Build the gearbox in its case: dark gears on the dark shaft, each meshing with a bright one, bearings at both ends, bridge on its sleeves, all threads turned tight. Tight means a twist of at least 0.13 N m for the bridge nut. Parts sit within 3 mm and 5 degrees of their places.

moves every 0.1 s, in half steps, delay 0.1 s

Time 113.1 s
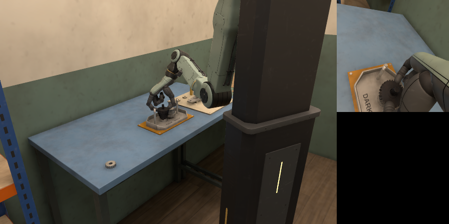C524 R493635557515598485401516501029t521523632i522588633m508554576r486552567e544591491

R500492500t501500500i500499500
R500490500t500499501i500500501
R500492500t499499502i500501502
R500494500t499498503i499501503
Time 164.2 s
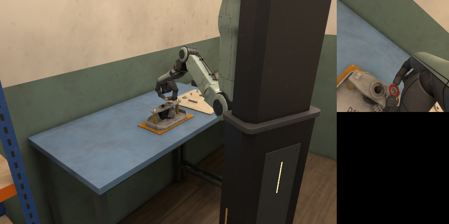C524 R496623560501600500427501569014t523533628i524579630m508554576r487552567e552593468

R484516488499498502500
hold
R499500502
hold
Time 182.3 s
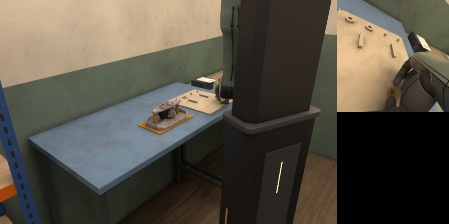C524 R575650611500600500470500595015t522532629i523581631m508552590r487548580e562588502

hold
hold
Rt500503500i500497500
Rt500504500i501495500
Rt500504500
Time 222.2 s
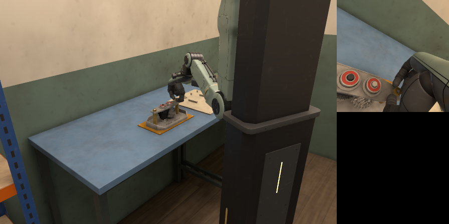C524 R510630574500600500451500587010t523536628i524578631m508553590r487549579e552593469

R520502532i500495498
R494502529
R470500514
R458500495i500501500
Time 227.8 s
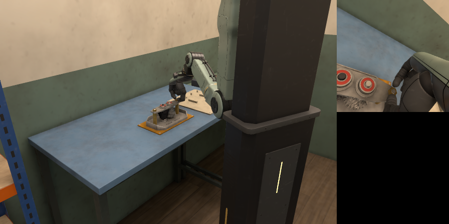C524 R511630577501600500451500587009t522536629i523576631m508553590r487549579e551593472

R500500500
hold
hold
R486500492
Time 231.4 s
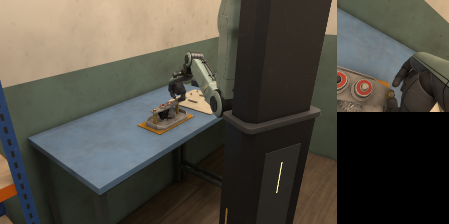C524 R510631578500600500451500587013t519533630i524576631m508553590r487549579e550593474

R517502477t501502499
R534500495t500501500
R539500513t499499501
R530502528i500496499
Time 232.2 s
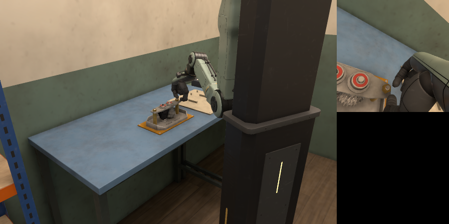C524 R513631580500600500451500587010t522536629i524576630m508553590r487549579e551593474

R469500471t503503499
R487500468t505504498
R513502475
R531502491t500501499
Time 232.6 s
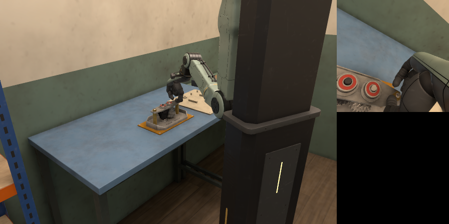C524 R508631576500600500451500587010t522535629i524577630m508553590r487549579e551593471

R540500508t499500500
R535500527
R517502534i500494499
R487500528
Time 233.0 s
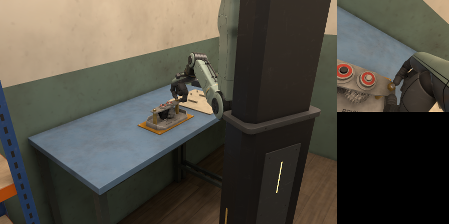C524 R514631577500600500451500587010t522537628i523579631m508553590r487549579e551593471

R467500512i500499500
R461500490
R466500472i500501500
R482500468t506503498
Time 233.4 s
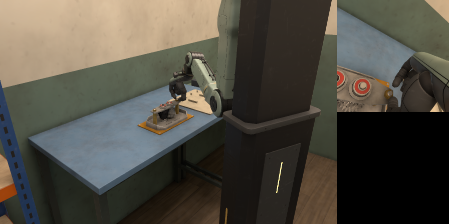C524 R511631579501600500451501587012t518534630i524576630m508553590r487549579e550593475

R508502472
R529502487t501501500
R541500507t499500500
R536500525
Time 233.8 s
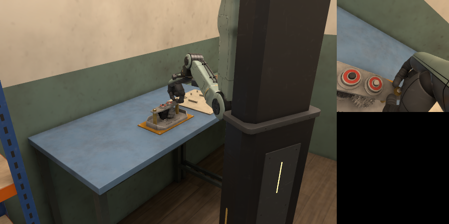C524 R510631574500600500451500587010t523536628i524578631m508553590r487549579e552593469

R520502532i500494498
R493500515
R474500493500496500500i500499500
R476500490500474500500
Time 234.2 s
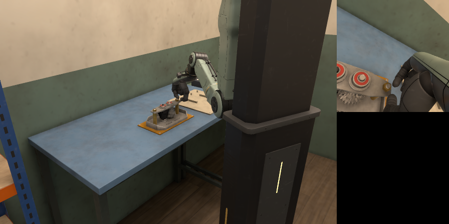C524 R514631578500600500451500587009t522536628i524576630m508553590r487549579e551593473

R490498496500452500500i500501500
R501498503500440500500
R502502504500432500500
R498500503499426502500
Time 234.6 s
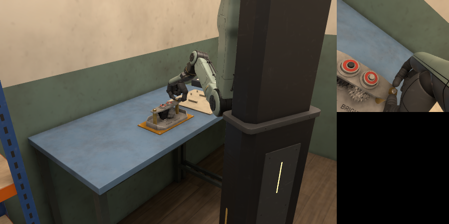C524 R511631577501600500427500568009t522536628i524577630m508553590r487549579e550593478

R497498501499422502500
R497498501500416500500
R499498502498434499500
R501498503497468501500
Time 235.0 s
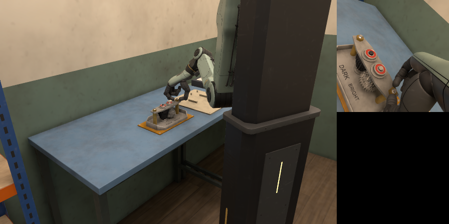C524 R510631577500600501401500515009t522536628i524577630m508553590r487549579e549591493

hold
hold
hold
hold
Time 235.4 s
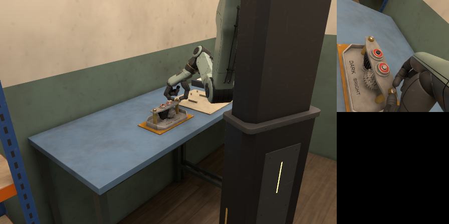C524 R510631578500600500400500501009t522536628i524577630m508553590r487549579e549590498

R500502500500516500500t500501500i500499500
R500502500500528500500t500504500i500495500
R501500498500520500500
Ri501495500
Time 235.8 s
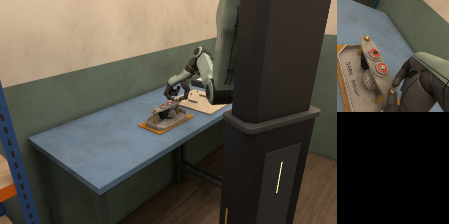C524 R510631578500600500401500512007t522538628i524575630m508553590r487549579e549590495

Ri501495500
Rt500497500i500499500
R500502500t501504498i501494497m500500498r500500499
Rt501512494i502488493m500499496r500500496
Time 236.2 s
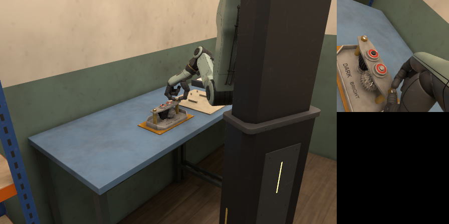C524 R510631577500600500401500515003t522540628i524571631m508553590r487549579e549591494

Rt502518491i503482489
R501500498500504500500m500500496r500500496
R501502498500522500500t503519491i503480489m500500496r500500497
R502502497500542500500m500500496r500500497
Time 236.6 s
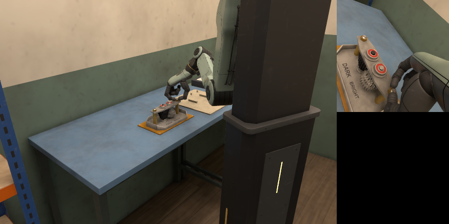C524 R510631578500600500401500516002t522540628i529570630m508552585r487549575e549591494

R502502497501554498500m500500496r500501497
R502504501501558498500t503519490m500500496r500501497
R502504501500554500500
R503504499502548501500m500500497r500501497
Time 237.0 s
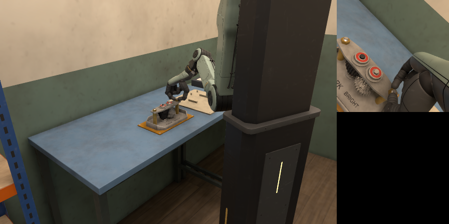C524 R510631577501600500414501551002t521540629i524570631m508552580r487550571e550592484

R503504499502544501500
R503504499500540500500m500501498
R503504499500536500500t505520489r500501499
R503504499501532498500
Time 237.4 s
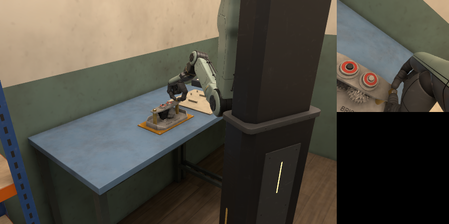C524 R511631577500600500435500576002t520540628i524571631m508553577r487551568e550593476

R503504499501530498500
R503504499500530500500
R503504499500528500500
R503504499500524500500
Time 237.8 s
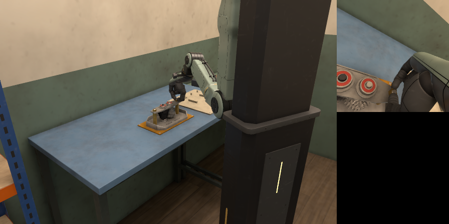C524 R511631577500600500454500589003t520540628i524571631m508553576r487551568e551593472

R503504499500524500500
R503504499500524500500
R503504499500522500500
R503504499500520500500
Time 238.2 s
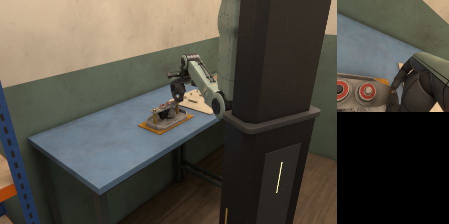C524 R511631577500600500470500596003t519540628i524571631m508553576r487551568e552593470

R504504500498518499500
R503504499498516499500
hold
hold
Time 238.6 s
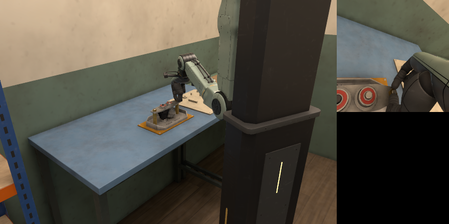C524 R511631577500600500481500598003t519540628i524571631m508553576r487551568e552593470

hold
R503504499500514500500t508520490m500501499
R504504498500524500500
R504504498498524499500
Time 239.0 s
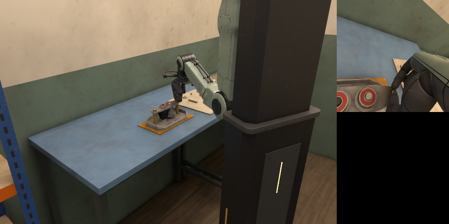C524 R511631577500600500487500599003t519540628i524571631m508554576r487551568e552593470

R504504498498522499500
R504504498500518500500
R504504498500514500500
hold
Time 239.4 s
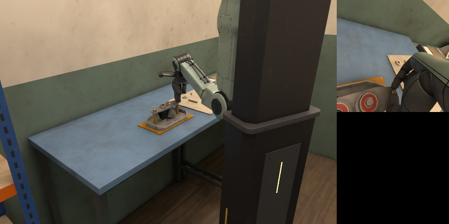C524 R511631577500600500501500600003t518540629i524571632m508554575r487551568e551593471

R504504498498506499500
hold
hold
Rt508516492i503485491
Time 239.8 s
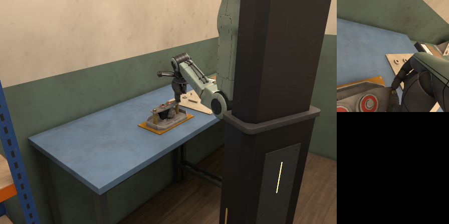C524 R511631577500600500504500600004t518540629i524571632m508554575r487551568e551593472

R504502498t503505498i501494497
Rt500499500i500501500
R504496498
R503476499500498500500t500498500i500501500
R502454504500492500500i500501500
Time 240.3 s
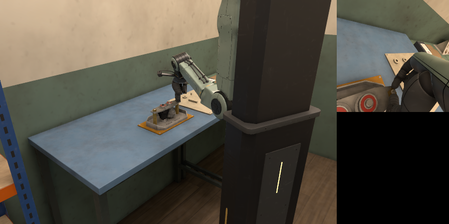C524 R511630577500600500505500600005t518539629i524572632m508554575r487551568e551593472

R505446510500480500500t501497500i500504499m500499503r500499502
R508450517500468500500t502494501i499507499m500498508r500498506
R515456526500464500500t503491500i499509499m500498509r500497508
R518462532500462500500t502490500i498510499m500499508r500498508
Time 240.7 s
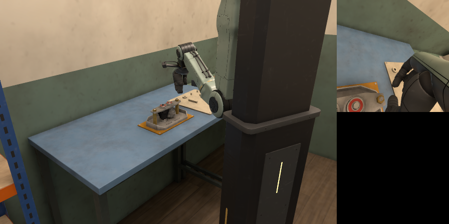C524 R513619579500600500487500599011t520534629i523577631m508552581r487550572e550593475

R520466536500462500500t501489502i499510500m500500506r500499506
R522472540500464500500t501494500i499507500
R524476541500464500500m500501503
R524480541500462500500
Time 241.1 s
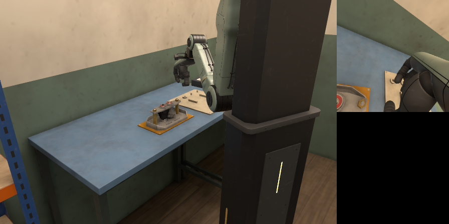C524 R517612588500600500459500591028t522523629i522588630m508552588r487548579e548592485

R525484544500462500500
R525488546500464500500
R525492546500464500500
R525498544500464500500
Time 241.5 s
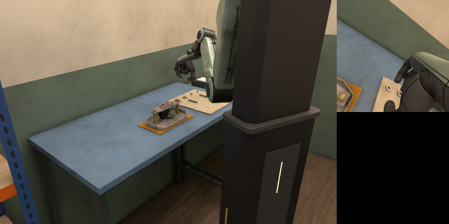C524 R522609596500600500437500578028t522523629i522589630m508553590r487548579e550589499

R522510537500472500500
R517518529500480500500
R509514515500490500500
hold
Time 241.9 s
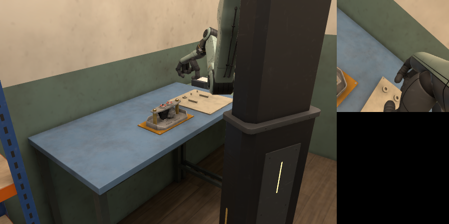C524 R527611605500600500421500562028t522523629i522589630m508553590r487548579e552586510

hold
hold
hold
hold
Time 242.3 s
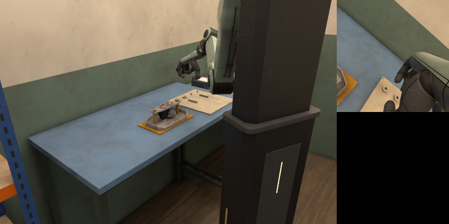C524 R527611605500600500421500561028t522523629i522589630m508553590r487548579e552585511

hold
hold
hold
hold
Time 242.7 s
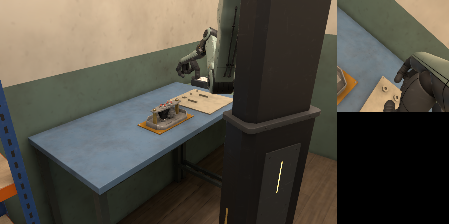C524 R527611605500600500421500561028t522523629i522589630m508553590r487548579e552585511

hold
hold
hold
hold
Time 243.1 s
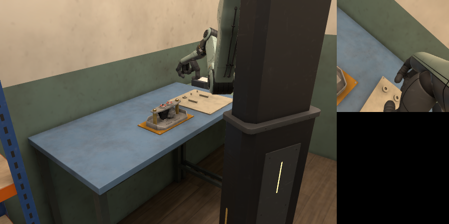C524 R527611605500600500421500561028t522523629i522589630m508553590r487548579e552585511

done
